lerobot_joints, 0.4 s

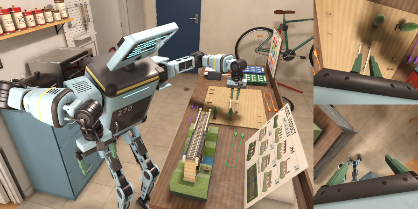R joints 8 122 26 116 119 -81 36, 411 -369 216, 0 0 -100, 0 -100 0, 110. L joints 122 92 -90 98 91 -96 -54, 391 581 114, 0 0 -100, -87 -50 0, 22. Torso joints 408. Base. Camera 1030 -618 788, -66 57 -48, 67 74 -5
{"right_j1.pos": 7.9, "right_j2.pos": 121.9, "right_j3.pos": 26.0, "right_j4.pos": 115.9, "right_j5.pos": 119.2, "right_j6.pos": -80.8, "right_j7.pos": 36.0, "right_grip.pos": 100, "left_j1.pos": 122.0, "left_j2.pos": 91.6, "left_j3.pos": -89.8, "left_j4.pos": 98.1, "left_j5.pos": 90.6, "left_j6.pos": -95.6, "left_j7.pos": -53.8, "left_grip.pos": 20, "t1.pos": 407.8, "forward.pos": 0.0, "left.pos": 0.0, "turn_left.pos": 0.0}

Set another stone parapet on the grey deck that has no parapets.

{"right_j1.pos": 7.9, "right_j2.pos": 121.9, "right_j3.pos": 26.0, "right_j4.pos": 115.9, "right_j5.pos": 119.2, "right_j6.pos": -80.9, "right_j7.pos": 36.0, "right_grip.pos": 100, "left_j1.pos": 117.4, "left_j2.pos": 93.6, "left_j3.pos": -91.1, "left_j4.pos": 87.1, "left_j5.pos": 89.7, "left_j6.pos": -89.8, "left_j7.pos": -66.7, "left_grip.pos": 20, "t1.pos": 407.8, "forward.pos": -0.1, "left.pos": 0.1, "turn_left.pos": 0.0}
